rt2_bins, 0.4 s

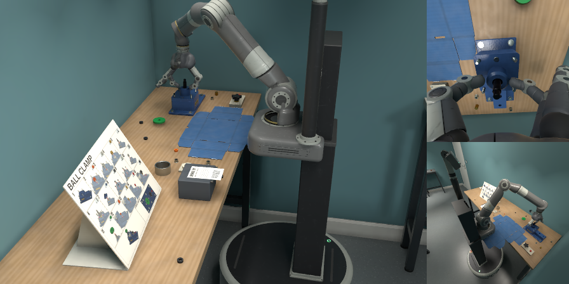R 543 -300 111, 0 0 -100, 99 -10 0, 47, tips 0 -38 161, 30 119 162, 0 33 161, -30 117 163. Base. Camera -110 1823 953, 21 -87 -45, -97 -23 -1

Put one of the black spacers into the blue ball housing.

0 141 185 127 123 129 213 199 128 122 130 128 128 128 128 126 127 128 128 128 128 128 128
